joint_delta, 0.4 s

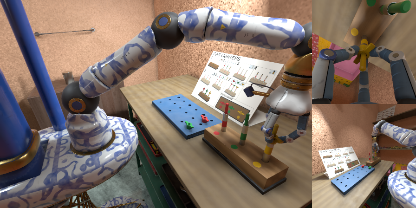R joints 14 53 -45 59 32 83 -53, 529 -332 147, -7 2 -100, 100 2 -7, 15, tips 0 -18 144, 11 11 144, -12 7 144. Torso joints 527. Base. Camera 102 -544 456, 33 83 -45, 92 -40 -6

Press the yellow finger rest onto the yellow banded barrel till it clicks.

R501492513516491483441517t500534477i466474464m537480464 B500500500
